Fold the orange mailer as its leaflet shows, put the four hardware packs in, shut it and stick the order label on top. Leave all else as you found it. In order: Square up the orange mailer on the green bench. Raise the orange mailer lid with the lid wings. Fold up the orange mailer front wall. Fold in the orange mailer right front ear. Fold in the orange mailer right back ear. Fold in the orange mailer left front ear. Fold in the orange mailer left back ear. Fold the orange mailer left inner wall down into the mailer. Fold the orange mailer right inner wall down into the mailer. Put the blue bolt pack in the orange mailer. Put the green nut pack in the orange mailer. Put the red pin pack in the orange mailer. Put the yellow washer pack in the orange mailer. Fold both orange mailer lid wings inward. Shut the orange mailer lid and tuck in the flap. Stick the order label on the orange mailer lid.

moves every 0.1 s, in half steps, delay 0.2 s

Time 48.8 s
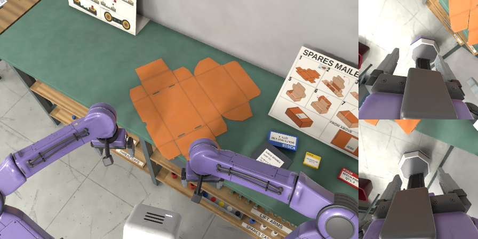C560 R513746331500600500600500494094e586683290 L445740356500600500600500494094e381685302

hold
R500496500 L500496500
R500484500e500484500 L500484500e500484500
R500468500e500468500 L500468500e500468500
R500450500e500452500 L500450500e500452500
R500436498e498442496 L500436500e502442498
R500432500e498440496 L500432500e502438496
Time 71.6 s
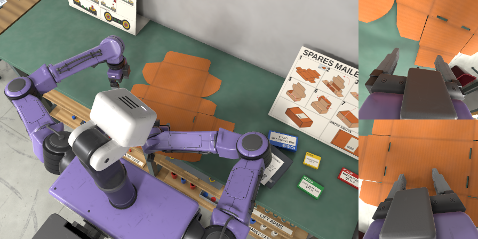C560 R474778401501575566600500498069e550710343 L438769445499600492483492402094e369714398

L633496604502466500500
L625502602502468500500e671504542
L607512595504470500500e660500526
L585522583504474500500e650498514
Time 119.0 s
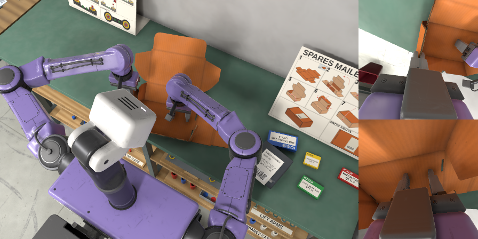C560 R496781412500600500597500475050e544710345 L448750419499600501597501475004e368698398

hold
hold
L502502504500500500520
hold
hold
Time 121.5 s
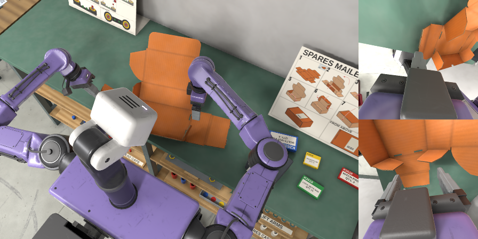C560 R514756409500600500526501597094e559710338 L415763428545588488585453477000e346716364

hold
hold
R494500500 L490490502
R486500502 L478484506
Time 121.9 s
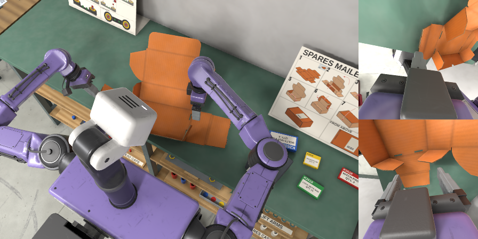C560 R514756409500600499525501597094e559710338 L415763428545588488585453477000e346717363

R480498504 L462486509
R474498506 L456498509
R474498506 L466512504498500500500
R476500504 L484520502
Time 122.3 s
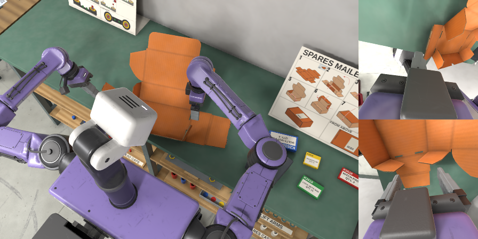C560 R513756409500600499526501597094e558709339 L414761428545588488585453477000e345717363

R484500502 L498520500
hold
hold
R500500500
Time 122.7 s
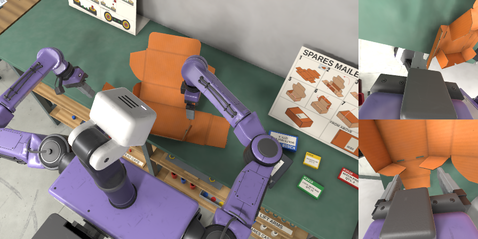C560 R509756410500600499526501597094e555709340 L409763429546588488585453478000e345717362

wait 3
L500498498
R500498498 L500496496
hold
hold
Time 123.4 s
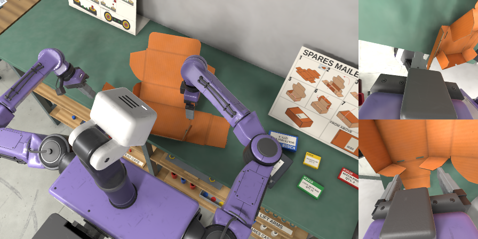C560 R509756410500600499526501597094e555709341 L409764429545588488585453478000e345717362

R500500498
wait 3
R500512500
R502524500498500500500
R502530500494500502500e490518506
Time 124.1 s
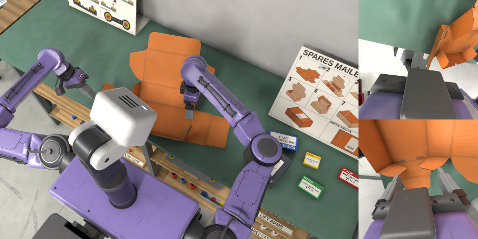C560 R509756410500600499526501597094e555709340 L409764429545588488585453478000e345717361

R500526496488500502500e486516506
R496516486488500504500e492514504
R492510474492500502500
R492514466504500500500
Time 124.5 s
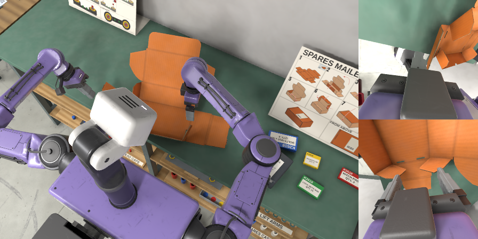C560 R509760410499600497526503597094e554711341 L409764429545588488585453478000e345717361

R491520462512500496500
R494524470514500496500
R496524480508500498480
R498522490
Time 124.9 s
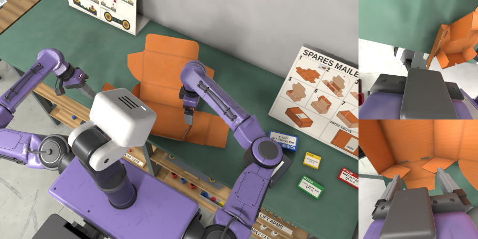C560 R508760406499600498526502597094e557712339 L409764429545588488585453478000e345717361

R498524496498500500460
R498526496498500500478
R500524496496500500500
R500522496496500502479
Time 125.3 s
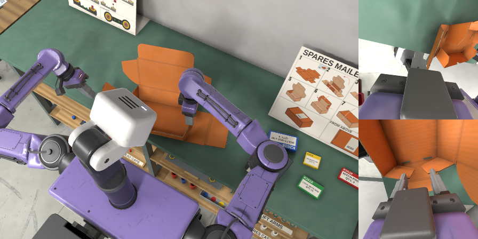C560 R507763403501600502526498597051e560713337 L409764429545588488585453478000e345717361

R500522498
hold
hold
hold
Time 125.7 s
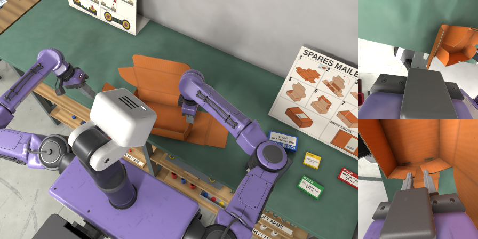C560 R507765403500600501526499597029e559714337 L409764429545588488585453478000e345717361

hold
L538506489500500496500
L574510479498500492500
L598500473496500486500
L598488475496500480510
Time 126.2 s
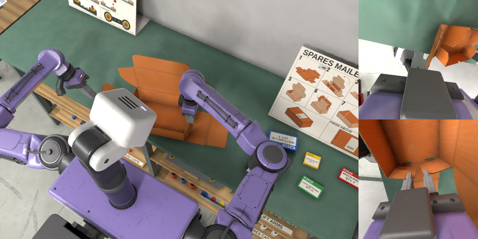C560 R507765403500600501526499597029e559714337 L411764428546588488585452478000e345717361

L582484479494500474500
L568492483494500472534
L562508485492500470500
L560514489492500472528
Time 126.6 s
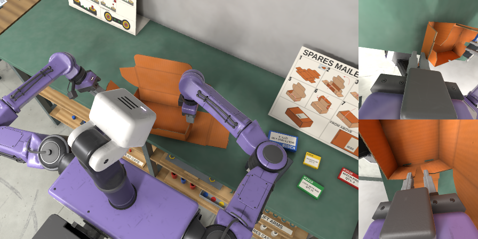C560 R507764403500600501526499597028e559714337 L424762424555583486580444479024e346717364

R502516500 L556514487494500476500
R502518500500500500495 L558510487496500482504
R502520500 L560502485498500494500
R502520502500500500495 L562494485502500504492
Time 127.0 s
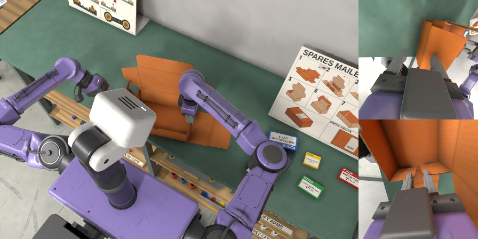C560 R507764403500600501526499597028e559714337 L434764422566573482571432482072e346717365

L560490487504500516500
L556492487506500528494
L550496489511500538500
L546504489513500548509
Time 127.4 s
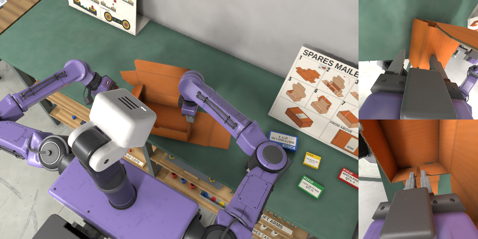C560 R507766403500600501526499597016e559714337 L442763419566573483571432481064e348716369

L540512491515500554500
L536520493515500558497
L528530496515500558500
L518540500519500556497
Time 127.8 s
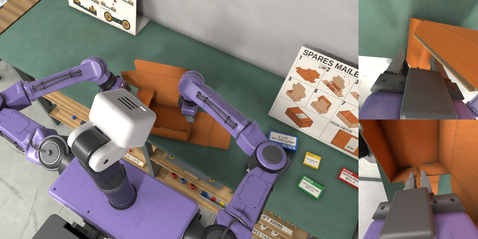C560 R507766403500600501526499597016e559714337 L450763417544589488586454478065e352709380

L508552510537496547500
L500556522556494535491
L496554530572494521500
L492546534576494509486
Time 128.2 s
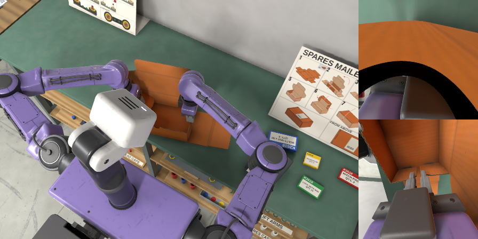C560 R507766403500600501526499597016e559714337 L453769417517599501595484475051e363701393

L490532528564496501500
L488520522548496499487
L484512518528496502500
L480508514514496506475
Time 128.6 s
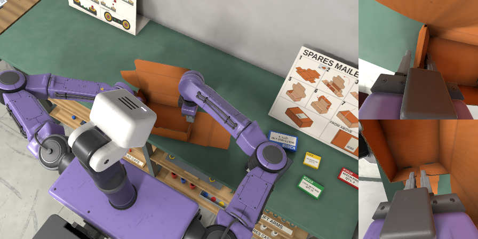C560 R507765403500600501525499597016e559714337 L452776421511592538597499475026e366702396

hold
L488506510
hold
hold
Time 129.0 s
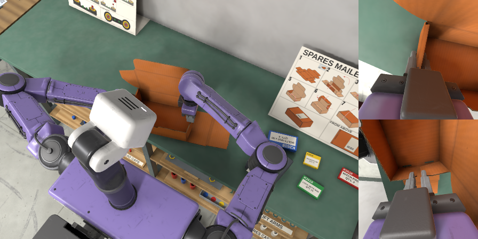C560 R507765403500600501526499597018e559714337 L450777422510589545597502475013e365703395

hold
hold
L494514514504492508508
L496524516
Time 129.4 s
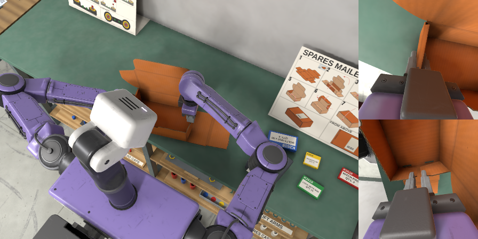C560 R507765403500600501526499597018e559714337 L450777422511589545597502474012e364703395

L498534516504492508508
L498540514
L498538512500494506508
hold
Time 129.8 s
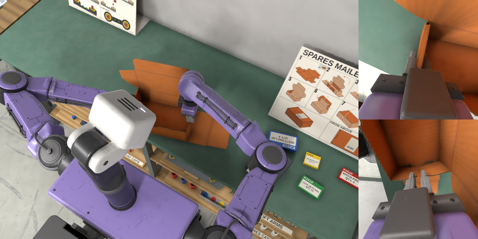C560 R507765403500600501525499597017e559714337 L450778423508588547597504476015e366703397

R502514502
hold
hold
R502500496e504502498 L502516516504498502490
R504484492498504502495e510496494 L504508518504500502500
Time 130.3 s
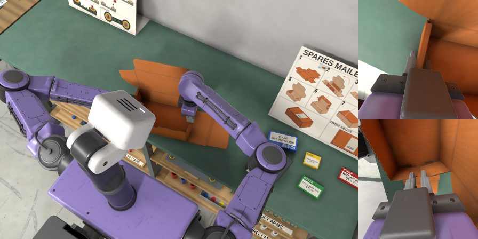C560 R507766403500600501526499597017e559714337 L450779423506589546597505477016e368702398

R504466488506530506500e524484486
R504448490514562510496e538468475
R506434496524594514500e546454469 L494506512
R508428504530616518500e546448467
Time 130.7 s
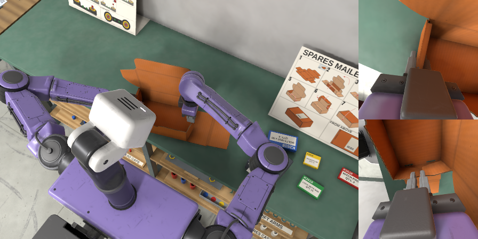C560 R507765402500600501527499596012e561714336 L451779423509589545597503475014e367702397

R510428518532628520500e536446471 Le516494512
R510430530534632522500e522440480
R510434534532630522500e510438488
R512440534532624520492e498438496
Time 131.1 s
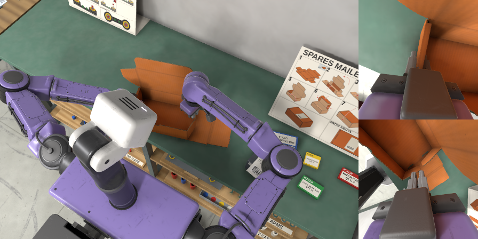C560 R508753401497598518575491565008e568707332 L451779424509589545597503475014e367703397

R512446532528610518500e492442500
R512456534524594516500e484450506
R517468558516564512500e474472518
R523482582510536506500e466496528
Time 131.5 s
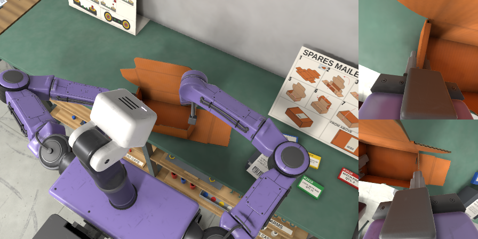C560 R510743406505594534600494502000e568697330 L451779424509589545597503476013e367702397

R523496590e464510530
R521506580e466516528
R517512562e474520522
R513510542e482512514
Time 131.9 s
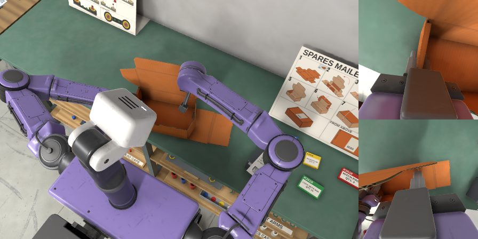C560 R513739417511591539596500474000e564694334 L451779424509589545597503476013e367702397

R502504506e500502500
R496496468e520492484 L496508508
R501496432e544492465 L498508518
R519506414 L502506530
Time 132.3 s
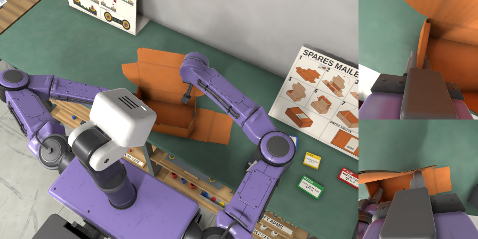C560 R515740424511591539596500473000e560696337 L451779424509589545597502477013e367702397

R545532419494500504500 L505508540
R567556433486500508516e565528441 L505508544
R587582443474500514500e561546441 L503508536
R599600447462498521540e551558447
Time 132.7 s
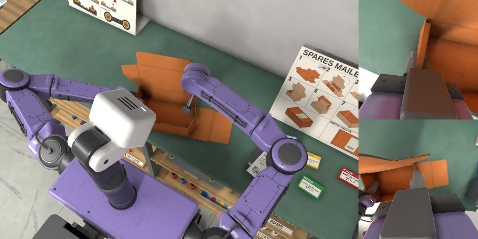C560 R515740414511591540596500474000e568695330 L451779426509589545597502475013e368701398

R595620453456498525540e537564457
R581634461454498525534e520568476
R558638473458498523500e500568498
R538628485466498518500e490564506
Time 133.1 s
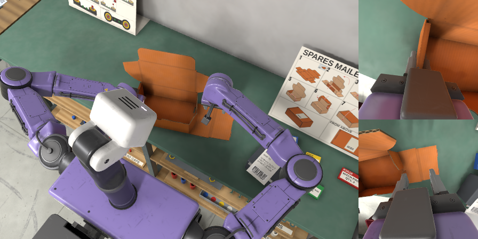C560 R530754404502597524596505474056e577703322 L453779430509589545597502476013e369701399

R520592494478498512500
hold
hold
hold
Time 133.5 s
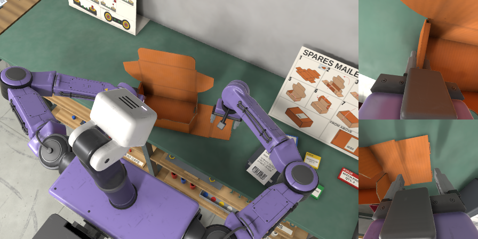C560 R538774401491599505596510474080e577713321 L453779430509589545597502475013e369701399

hold
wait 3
R500500502
hold
hold
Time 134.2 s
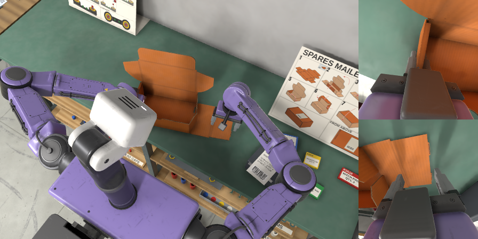C560 R538776400490599503596511474080e576714322 L453779430509589545597502475013e369701399

R504502516500498500500
R506504528500496500500
R506518528
R502532520
R498532508
R494522504
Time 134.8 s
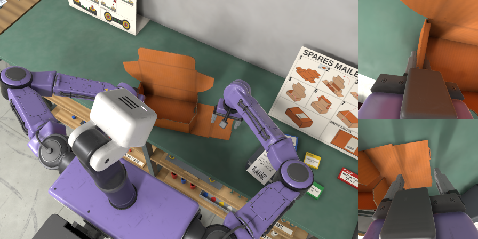C560 R539777403490599503596511475080e574714324 L453779430509589545597502475013e369701399

R486508504
R484502504
R486500504
hold
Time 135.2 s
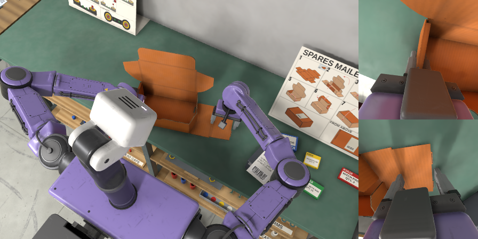C560 R538781404490599503596511475080e573716325 L453779430509589545597502476013e369701399

hold
hold
R494492504e498504502
R492480504e498498504
R488464504500500504500e500492502
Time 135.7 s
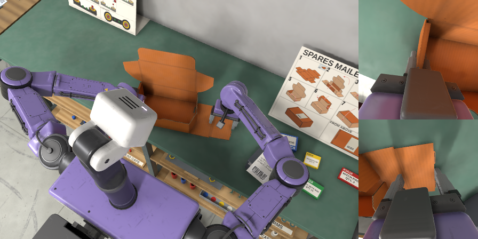C560 R537781405490599503596510475081e573715326 L453779430509589545597502476013e369701399

R482450504500500506500
R472436506502500514500
R462430509504500520500
R454432511506500526500
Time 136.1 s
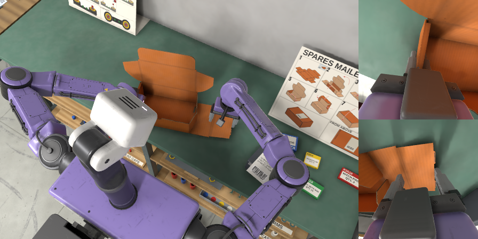C560 R537776405490599503596510475081e573714326 L453779430509589545597502476013e369701399

R448438513506500530500e504496496
R454448515506500526500e500502500 L494508506
R460462513504500520500
R496484504500500504500
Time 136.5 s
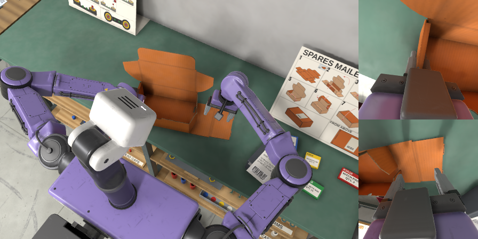C560 R530766406479598505595521476080e573711326 L453779430509589545597502476013e369701399

R536510493498500488500
R572548483494500474500e510504488
R582572479492500468500
R562566483
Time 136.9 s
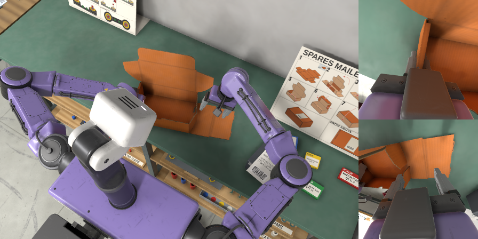C560 R528762407474596507593527476080e573710326 L453779430509589545597502476013e369701399

R536542491496500486500
hold
hold
R502500502500500498500
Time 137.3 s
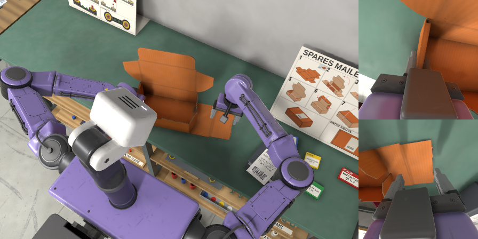C560 R538771404487599503596513475080e574712324 L453779431509589545597502476013e369701399

hold
R502514502
R504540504500500498500
R504558504498498496500e492528502
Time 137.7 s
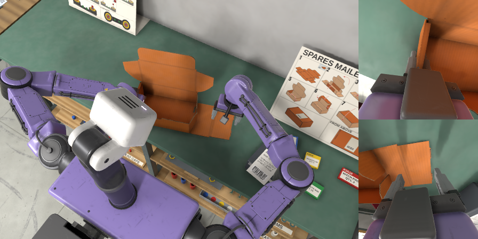C560 R539772404488599503596512475080e574712324 L453779431509589545597502476013e369701399

R502558504
R496544502
R494524502
R488510504
